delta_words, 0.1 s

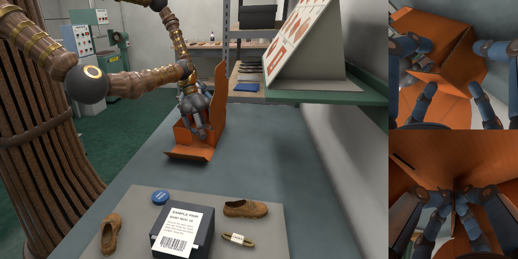R 29 460 881, 29 90 -32, 95 -31 -3, 1, tips 0 -10 176, 11 2 174, 1 10 177, -10 -1 173. L 6 426 1109, 15 49 -86, -15 87 47, 90, tips 0 54 179, 57 2 179, 0 -55 179, -53 0 179. Base. Camera 500, -2 44 90, 100 4 0

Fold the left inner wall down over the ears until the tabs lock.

R left 1 down 11 near 1 tipleft 1 close 1t500517488i477498484m499471480r520502487 L right 5 up 2 near 13 tipaway 1 cw 4 tipright 1 close 14t500495499i491498498m500508499r507500498 B500500500
